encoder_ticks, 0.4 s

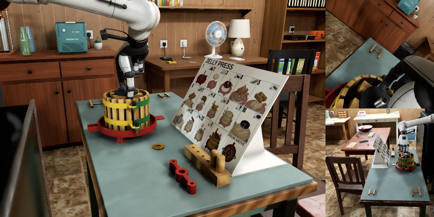R joints 19 39 65 3 106 -142, 678 -74 172, 0 2 -100, 10 100 2, 50, tips 21 18 177, 21 114 178, 9 64 89, -14 61 79, -31 60 72. Torso joints 400. Base. Camera 354 -974 414, 44 84 -31, 89 -46 0
2262,2491,2785,2086,3251,431,50,21,18,177,21,114,178,9,64,89,-14,61,79,-31,60,72,400,0,0,2048

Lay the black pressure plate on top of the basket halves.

2263,2490,2784,2085,3254,431,52,21,17,177,21,116,178,9,64,89,-15,61,79,-31,60,72,400,0,0,2048
